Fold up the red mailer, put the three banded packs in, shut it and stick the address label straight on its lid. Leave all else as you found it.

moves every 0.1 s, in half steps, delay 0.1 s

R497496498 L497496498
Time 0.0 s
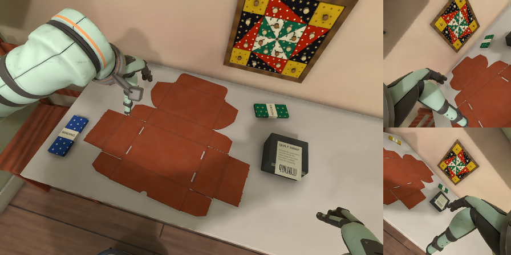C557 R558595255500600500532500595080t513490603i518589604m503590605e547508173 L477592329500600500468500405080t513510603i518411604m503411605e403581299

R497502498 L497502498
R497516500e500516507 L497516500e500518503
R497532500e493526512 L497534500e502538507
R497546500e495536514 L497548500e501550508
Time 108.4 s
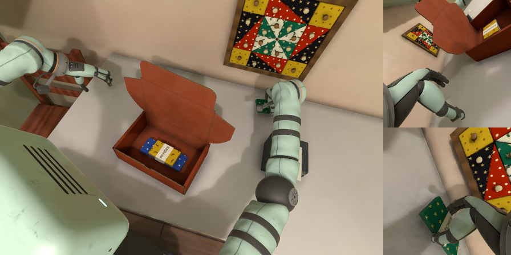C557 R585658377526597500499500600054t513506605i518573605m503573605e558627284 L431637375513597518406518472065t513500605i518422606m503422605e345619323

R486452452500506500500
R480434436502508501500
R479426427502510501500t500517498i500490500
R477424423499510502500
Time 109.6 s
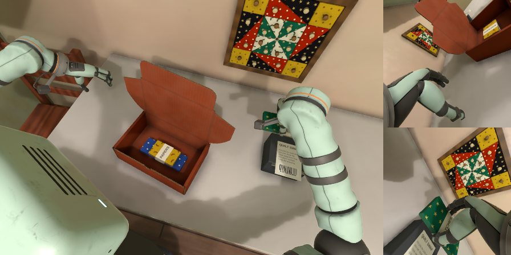C557 R570622331526597496520499598054t513506604i518573605m503573605e580618254 L431637375513598518406518472065t513500605i518422606m503422605e345619323

R467470401497512500500
R460472403496512502500e512446434
R451474409498512503500e505448444
R434478424499510502500
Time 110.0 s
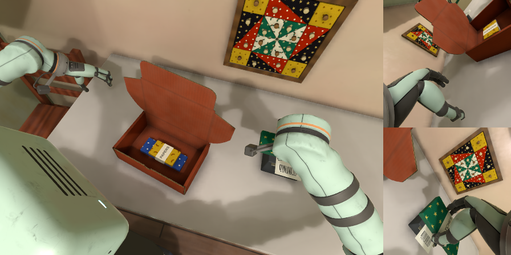C557 R562616310525597493528499596054t513506604i518573605m503573605e584606238 L431637375513598518406518472065t513500605i518422606m503422605e345619323

R419482442499510502500
R407486464499510502500
R399490485499510502500
R395494504499510502500
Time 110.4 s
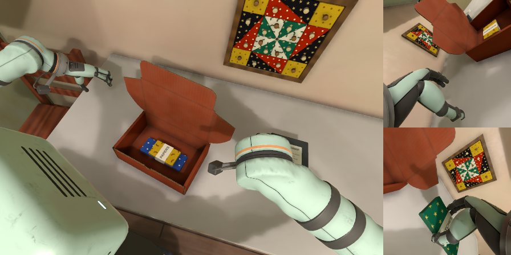C557 R543613300525597492535499594054t513506604i518573605m503573605e582593236 L431637375513598518406517472065t513500605i518422606m503422605e345619323

R397500521499508502500
R401506533499508502500e438436593
R406512542499508502500e428444591
R410520548500506503500e427460585
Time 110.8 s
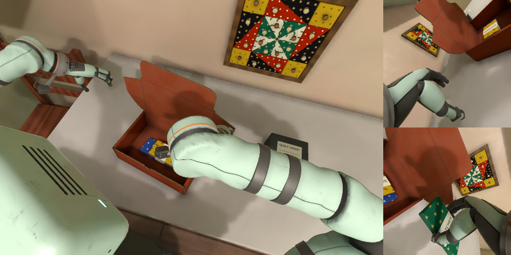C557 R522615305524596489542500591054t513506604i518573605m503573605e571579256 L431638375513598518406517472065t513500605i518422606m503422605e345619323

R413528550502504501500
R419534549502504501500
R421542549500504503500
R424552546e430536578
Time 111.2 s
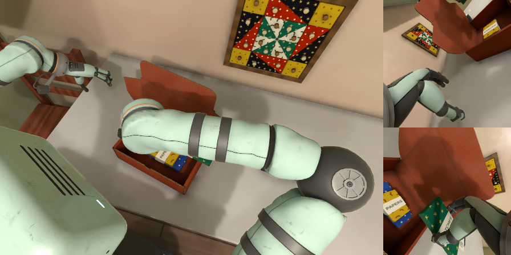C557 R503622317524596487546500589054t513506604i518573605m503573605e554572274 L431638375513598518406517472065t513500605i518422606m503422605e345619323

R430560540503502502500
R445570534
R459576525
R476580512500500503500e483568537
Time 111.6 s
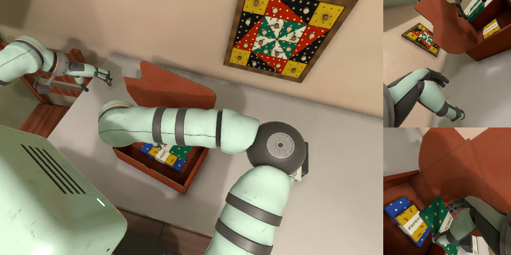C557 R489636326524596487547500588054t513506604i518573605m503573605e540579289 L431637375513598518406518472065t513500605i518422606m503422605e345619323

R490578503e494572528
R498564499e501560518
R500544497
R500528497
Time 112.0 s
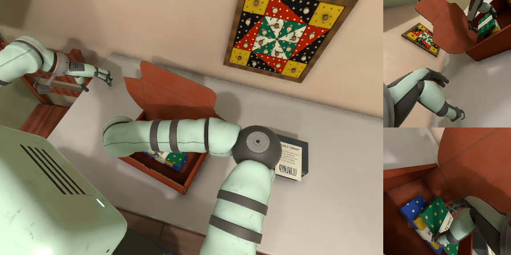C557 R487652327523596487547500588054t513506604i518573605m503573605e537591295 L431638375513598518406517472065t513500605i518422606m503422605e345618323

R500518497
hold
R502500497
hold
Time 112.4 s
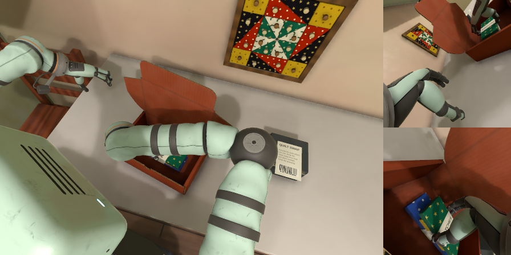C557 R487656327523597488547500588054t513506604i518573605m503573605e536595296 L431637375513597518406518472065t513500605i518422606m503422605e345619323

hold
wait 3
R502496497
hold
hold
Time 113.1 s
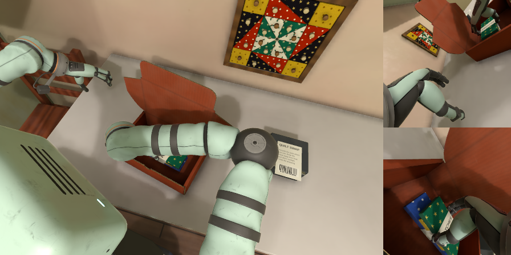C557 R487656327523597487547500588054t513506604i518573605m503573605e537595296 L431637375513597518406518472065t513500605i518422606m503422605e345619323

hold
Rt500509500i499495500m501497500
R500494497t501500500i500499500m500499500
Rt500499500i500501500m500501500
R501496498t500499500i500502500m500502500
Rt500499500i500502500m500503500
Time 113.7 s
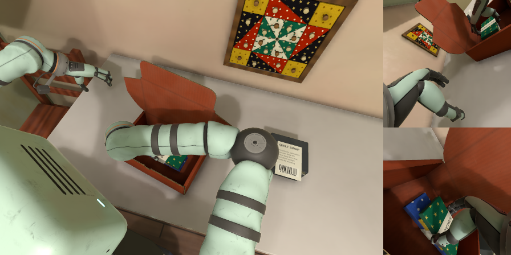C557 R487655327523597488547500588058t513504604i518574605m503574605e537594296 L431637375513597518406518472065t513500605i518422606m503422605e345619323

Rt500498500i500503500m500503500
Rt500496500i500504500m500503500
Ri500503500
Ri500501500
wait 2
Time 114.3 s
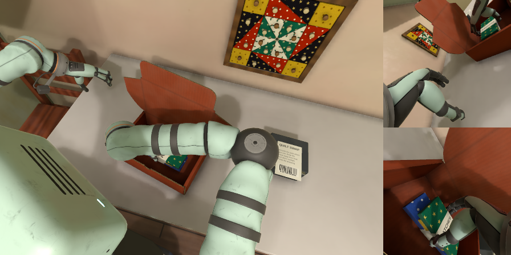C557 R487655327523597487547500588066t513500604i518579605m503578605e537594296 L431637375513597518406518472065t513500605i518422606m503422605e345619323

hold
R501486496
R501468496
R500450497
R500436497e504464488
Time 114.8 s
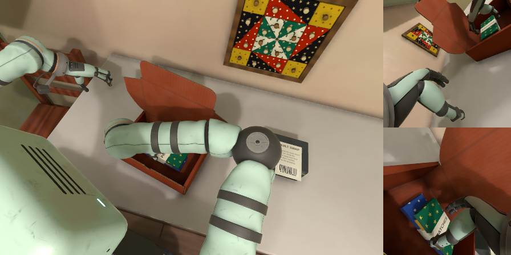C557 R487651327523597488547500588066t513500604i518579605m503578605e537592295 L431637375513597518406518472065t513500605i518422606m503422605e345619323

R501434498e504468488
R501442498e503474490
R501462498e502478491
R502480497e501490496
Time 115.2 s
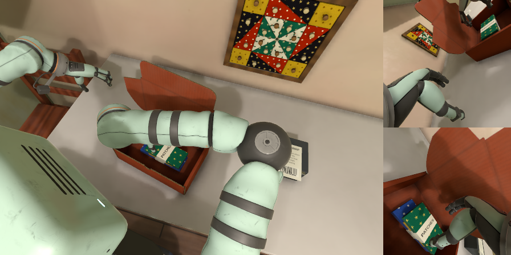C557 R487639327522597488547500588066t513500604i518579605m503578605e537584292 L431637375513597518406518472065t513500605i518422606m503422605e345619323

R501494496e502504501
hold
hold
hold
hold
